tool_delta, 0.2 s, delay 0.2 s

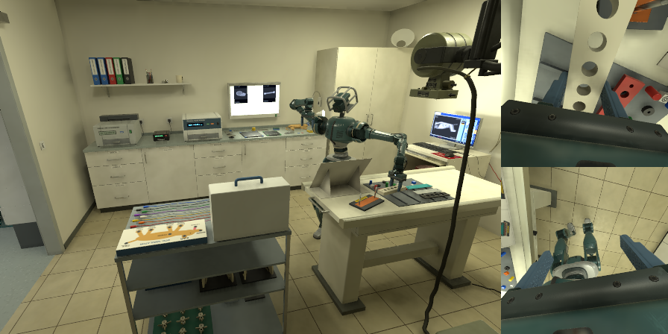R 502 447 2329, 0 100 0, -62 0 79, 110. L 1011 781 1692, 1 100 0, -39 0 92, 52. Base. Camera 876, 0 34 94, 100 1 0

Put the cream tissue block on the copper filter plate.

R500500500 L607508466500501483490 B500500500
